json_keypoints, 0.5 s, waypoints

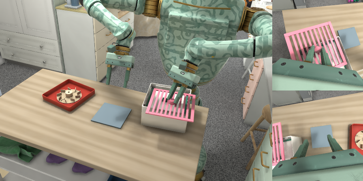R 479 -237 157, 51 3 -86, 8 -100 1, 64. L 482 5 145, 47 -24 -85, -45 -89 0, 22. Base. Camera 1261 97 693, -79 -25 -56, -32 95 3
{"right": {"points": [417.8, -241.3, 260.7, 475.2, -195.0, 157.0, 482.0, -279.2, 157.6]}, "left": {"points": [425.9, 33.7, 246.7, 472.8, -13.7, 144.8, 491.7, 23.8, 144.6]}, "base": [0.0, 0.0, 0.000]}

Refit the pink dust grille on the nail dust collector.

{"right": {"points": [420.8, -251.9, 261.5, 478.4, -205.9, 157.7, 485.0, -290.2, 158.5]}, "left": {"points": [355.7, 11.1, 240.0, 402.7, -34.8, 137.8, 420.1, -0.3, 137.6]}, "base": [0.0, -0.1, 0.000]}
